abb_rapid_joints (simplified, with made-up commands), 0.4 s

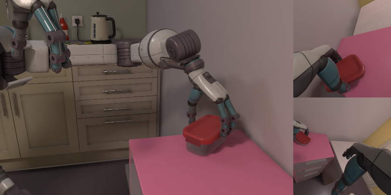R joints 155 37 -77 114 -93 100 -104, 633 -36 1206, 0 0 -100, 100 0 0, 119, tips 21 -14 152, 30 130 154, 6 130 155. L joints 118 59 -68 95 70 -72 28, 854 356 950, 1 0 -100, -99 13 -1, 90, tips 20 -5 153, 29 -115 155, 5 -116 154. Torso joints 275. Camera 1116 -367 1334, -52 77 -37, 83 56 1
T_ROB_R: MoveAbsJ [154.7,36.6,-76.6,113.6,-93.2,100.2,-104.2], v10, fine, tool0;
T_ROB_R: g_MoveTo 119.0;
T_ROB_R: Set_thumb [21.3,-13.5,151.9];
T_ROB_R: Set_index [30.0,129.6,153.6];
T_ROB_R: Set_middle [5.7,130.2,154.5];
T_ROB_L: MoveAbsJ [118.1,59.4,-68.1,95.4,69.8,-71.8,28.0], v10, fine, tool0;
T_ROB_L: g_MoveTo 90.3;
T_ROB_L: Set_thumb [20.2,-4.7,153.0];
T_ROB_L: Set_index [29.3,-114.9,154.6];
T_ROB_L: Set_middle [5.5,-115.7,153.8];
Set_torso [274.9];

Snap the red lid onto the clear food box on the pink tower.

T_ROB_R: MoveAbsJ [154.7,36.7,-76.6,113.6,-93.2,100.2,-104.2], v10, fine, tool0;
T_ROB_L: MoveAbsJ [118.7,59.1,-67.4,95.1,70.3,-73.1,27.6], v30, fine, tool0;
T_ROB_L: g_MoveTo 75.4;
T_ROB_L: Set_thumb [23.3,-39.7,150.2];
T_ROB_L: Set_index [29.8,-92.0,154.9];
T_ROB_L: Set_middle [5.9,-103.5,153.5];
